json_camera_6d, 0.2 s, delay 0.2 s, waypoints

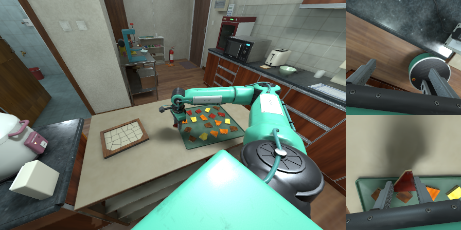R 29 62 716, 0 74 68, -41 -62 67, 44. L -639 283 239, 0 74 67, 79 -41 45, 110. Base. Head -37 42. Camera 1428, 0 -74 -67
{"right": {"position": [0.029, 0.062, 0.716], "rotation": [-0.913, 0.279, -0.299, -0.409, -0.617, 0.672], "gripper": 0.044}, "left": {"position": [-0.639, 0.283, 0.239], "rotation": [-0.610, -0.533, 0.586, 0.792, -0.410, 0.452], "gripper": 0.110}, "base": [0.000, 0.000, 0.000], "head": [-0.654, 0.736]}

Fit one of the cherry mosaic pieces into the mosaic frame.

{"right": {"position": [-0.046, 0.066, 0.704], "rotation": [-0.568, 0.555, -0.607, -0.823, -0.388, 0.416], "gripper": 0.034}, "left": {"position": [-0.639, 0.283, 0.239], "rotation": [-0.610, -0.534, 0.586, 0.792, -0.410, 0.451], "gripper": 0.110}, "base": [0.000, 0.000, 0.000], "head": [-0.654, 0.736]}
